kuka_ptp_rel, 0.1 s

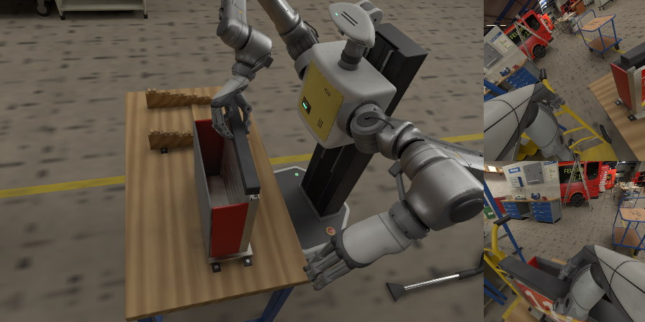R joints 135 42 -102 99 -76 38 -77, 511 169 370, -9 59 -80, 99 1 -10, 30, tips 13 18 134, 26 66 136, 6 64 135, -11 46 60. L joints 64 124 -42 109 114 -70 13, 452 580 404, 0 0 -100, -100 0 0, 104, tips 9 10 133, 25 -112 135, 6 -113 135, -11 -113 131. Torso joints 568. Base. Camera 763 726 970, -30 -58 -76, -93 36 9

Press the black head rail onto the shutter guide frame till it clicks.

R: PTP_REL {A1 0.11, A2 0.03, A3 -0.04, A4 0.22, A5 -0.16, A6 -0.06, A7 0.29}
R: GRIP(15.6)
L: PTP_REL {A1 0.03, A2 0.10, A3 -0.03, A4 0.05, A5 0.07, A6 0.04, A7 -0.03}
